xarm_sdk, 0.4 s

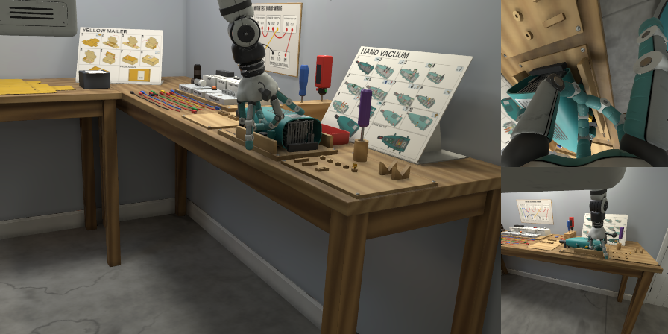R 627 -36 915, 29 1 -96, -34 94 -10, 0, tips 0 -6 127, 104 -34 136, 5 5 128, -6 5 128, -107 -35 135. Base. Camera -25 -1149 1179, 46 84 -27, 88 -47 4
arm.set_servo_cartesian([626.6, -36.4, 915.0, -174.1, 16.1, -158.5])
arm.set_gripper_position(0)
arm.move_thumb(0.0, -5.8, 127.4)
arm.move_index(104.5, -33.9, 136.0)
arm.move_middle(5.4, 4.7, 128.1)
arm.move_ring(-6.0, 4.9, 128.4)
arm.move_little(-106.7, -34.6, 134.8)
base.move(0.0, 0.0, 0.0)

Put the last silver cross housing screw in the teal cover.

arm.set_servo_cartesian([629.4, -35.9, 913.5, -174.2, 15.9, -158.5])
arm.set_gripper_position(35)
arm.move_thumb(0.0, -11.7, 133.0)
arm.move_index(111.5, -36.6, 130.7)
arm.move_middle(7.4, 8.6, 132.7)
arm.move_ring(-8.0, 8.9, 132.2)
arm.move_little(-110.9, -36.2, 131.5)
base.move(0.0, 0.1, 0.0)
